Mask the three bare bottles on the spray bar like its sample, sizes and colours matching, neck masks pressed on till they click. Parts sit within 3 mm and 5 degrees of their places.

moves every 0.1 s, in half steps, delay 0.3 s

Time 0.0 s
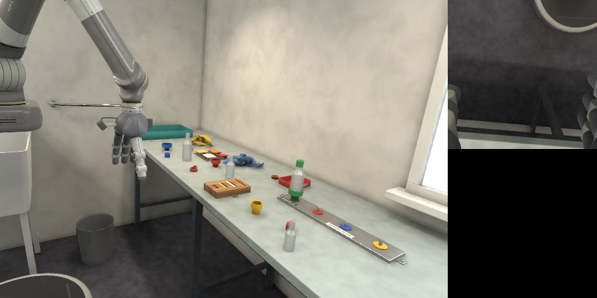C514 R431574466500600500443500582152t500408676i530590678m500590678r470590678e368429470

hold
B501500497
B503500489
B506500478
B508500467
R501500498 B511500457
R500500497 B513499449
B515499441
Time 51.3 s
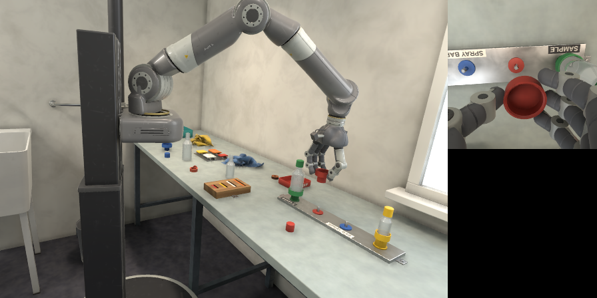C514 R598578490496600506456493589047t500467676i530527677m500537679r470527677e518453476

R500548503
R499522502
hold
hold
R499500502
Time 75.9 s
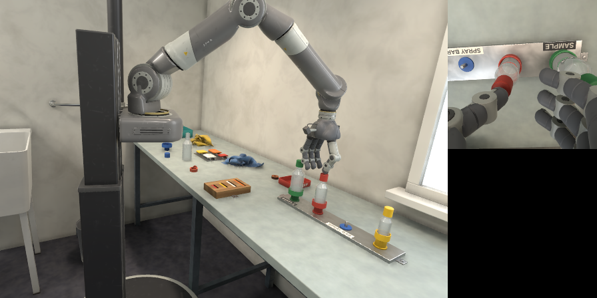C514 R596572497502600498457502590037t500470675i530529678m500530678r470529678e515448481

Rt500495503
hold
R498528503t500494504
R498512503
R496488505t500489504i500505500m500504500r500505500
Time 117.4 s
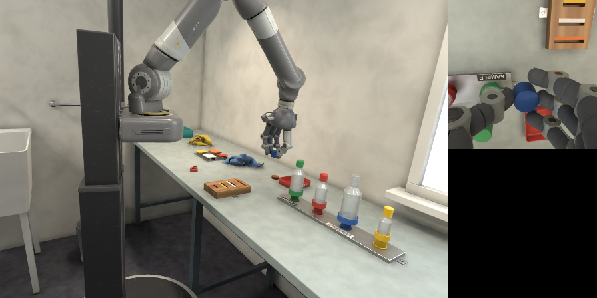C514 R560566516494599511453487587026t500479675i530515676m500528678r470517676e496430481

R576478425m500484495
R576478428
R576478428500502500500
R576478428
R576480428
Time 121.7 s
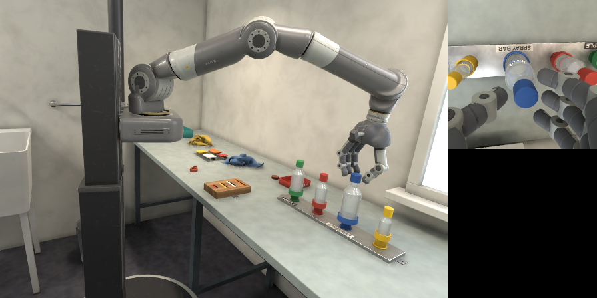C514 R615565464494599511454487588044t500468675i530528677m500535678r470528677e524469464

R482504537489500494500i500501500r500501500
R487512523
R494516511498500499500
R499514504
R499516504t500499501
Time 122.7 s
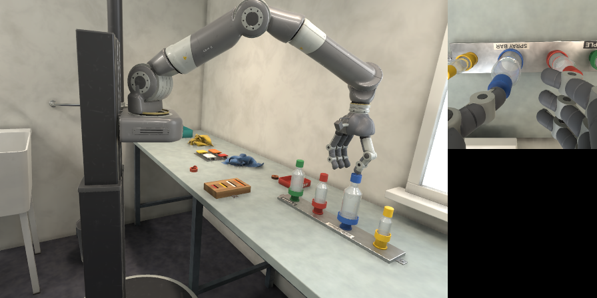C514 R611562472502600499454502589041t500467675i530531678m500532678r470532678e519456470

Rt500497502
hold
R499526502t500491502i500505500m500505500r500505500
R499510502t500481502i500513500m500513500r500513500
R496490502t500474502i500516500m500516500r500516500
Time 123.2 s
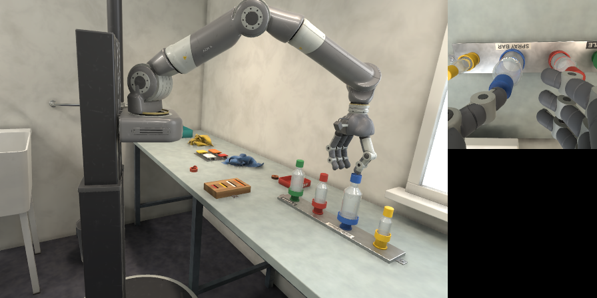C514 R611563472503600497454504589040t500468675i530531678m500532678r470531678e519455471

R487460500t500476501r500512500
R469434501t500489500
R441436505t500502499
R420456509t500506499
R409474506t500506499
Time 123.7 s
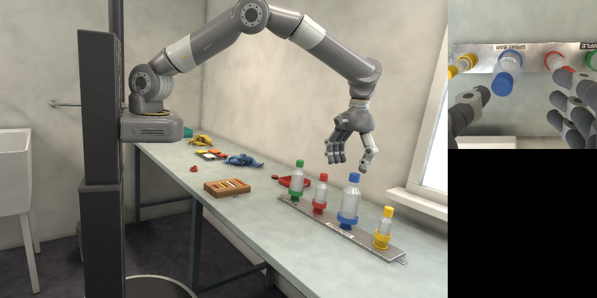C514 R609557472501600499454501589079t500444677i530546678m500547678r470547678e517453471

R405484508
R410488509
R418488507500500503500
R438492505
R458494503
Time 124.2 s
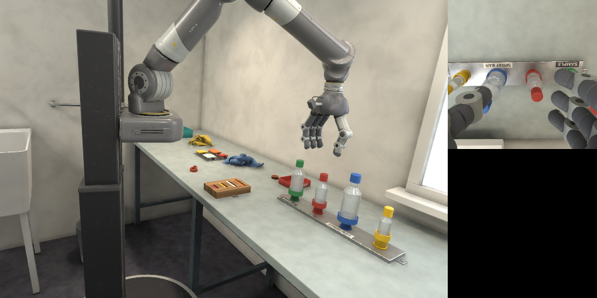C514 R586547475501600500453501588076t500449676i530548678m500548678r470548678e499434471

R479498501
hold
hold
hold
hold
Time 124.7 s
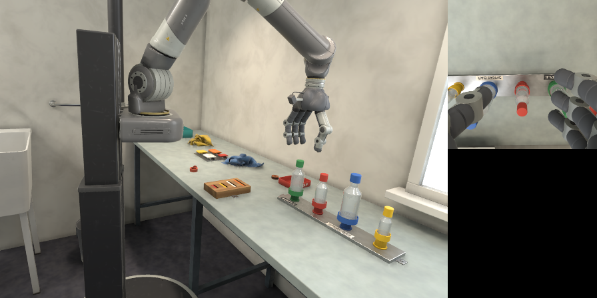C514 R573546476501600500453500588075t500449676i530548678m500548678r470548678e488426473

hold
hold
hold
hold
hold
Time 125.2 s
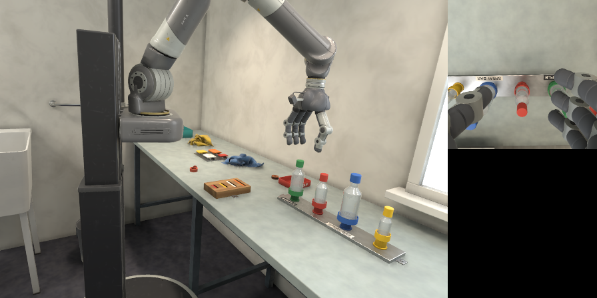C514 R573546476500600500453500588075t500449676i530548678m500548678r470548678e488426473

hold
hold
hold
hold
hold
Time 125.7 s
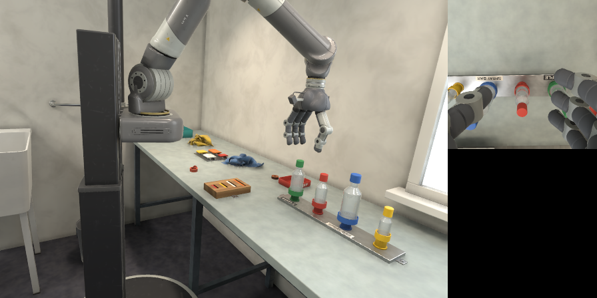C514 R573546476500600500453500588075t500449676i530548678m500548678r470548678e488426473

done
